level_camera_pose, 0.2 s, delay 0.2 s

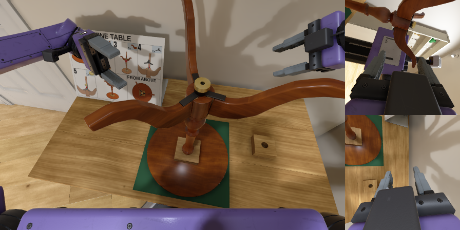R 269 275 331, -36 81 47, -1 -51 86, 52. L -135 277 302, 75 -2 -66, 5 -100 8, 80. Base. Head 0 58. Camera 639, 0 85 53, 100 0 0
R567569333464581547499449586052 L466569325575498434505400508080 B500500500 E500500

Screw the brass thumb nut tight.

R578573335471580553498444583052
